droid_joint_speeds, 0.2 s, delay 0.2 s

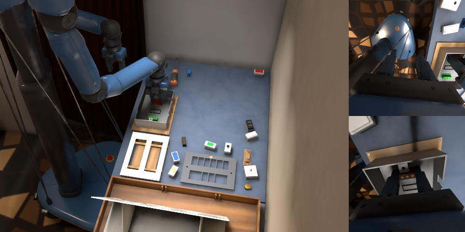R joints -41 4 81 0 -85 146, 364 32 857, 0 0 -100, 97 -25 0, 39. L joints -35 -36 130 0 -94 -80, 191 138 947, 0 0 -100, 91 -42 0, 48. Torso joints 833. Base. Camera 326 -1262 2214, 6 66 -75, 100 -9 0

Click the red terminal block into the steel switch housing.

[0.01, 0.04, -0.12, 0.00, 0.08, 0.00, 0.68, 0.04, 0.01, -0.01, 0.00, -0.01, -0.04, 0.49, -0.001, 0.000, 0.000, 0.00]
